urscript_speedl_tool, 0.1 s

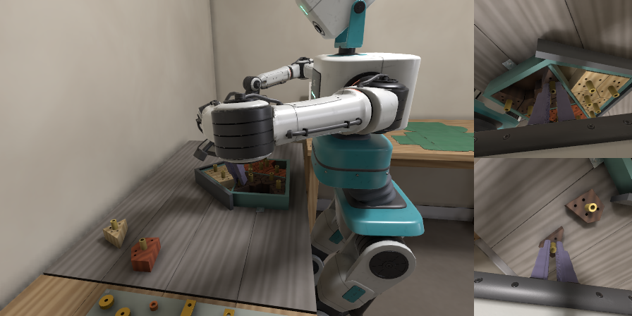R 58 400 1157, 0 100 0, -83 0 -56, 12. L -6 385 754, 24 90 36, -83 0 56, 13. Base. Camera 452, -2 38 92, 100 4 0

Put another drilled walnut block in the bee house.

speedl(in_tool([0.018, 0.016, -0.166, 0.00, 0.00, 0.09]), a=5) # right
rq_move(255) # right
speedl(in_tool([0.000, 0.000, 0.000, 0.00, 0.00, 0.00]), a=5) # left
rq_move(208) # left
set_base([0.000, 0.000, 0.00])
